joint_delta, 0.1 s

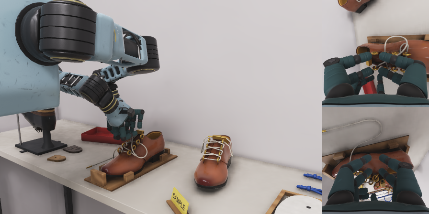R joints 82 -7 -103 67 -105 91 -93, 468 40 113, 13 -29 -95, 97 -15 18, 16, tips 19 -16 131, 19 16 131, -19 16 131, -19 -16 131. L joints 66 18 -97 115 21 -84 96, 442 -45 136, 65 -17 -74, -75 4 -67, 12, tips 19 14 109, 19 -14 109, -19 -14 109, -19 14 109. Torso joints 772. Base. Camera -231 -683 396, 77 61 -18, 62 -79 -2

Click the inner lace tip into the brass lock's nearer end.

R499513508497501501569499t500501500i500499500m500500500r500501500 L500500500500500500500501t500500500i500500500m500500500r500500500 B500500500
